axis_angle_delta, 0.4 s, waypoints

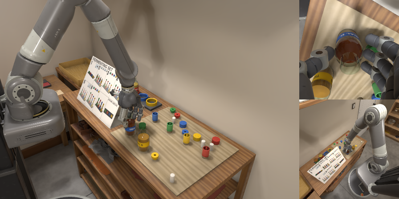R 475 42 95, 3 3 -100, 81 59 4, 54, tips 0 -40 176, 30 37 178, 0 37 178, -30 37 178. Base. Camera 140 -897 796, 37 78 -50, 91 -42 1

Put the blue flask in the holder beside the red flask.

position: 0.0 0.0 -0.2; rotation: -0.01 -0.99 0.17 0.2; gripper: 3.5; thumb: 0.0 2.6 -0.8; index: 0.0 -1.3 -0.3; middle: 0.0 -1.4 -0.3; ring: 0.0 -1.3 -0.2
base: 0.0 0.0 0.0
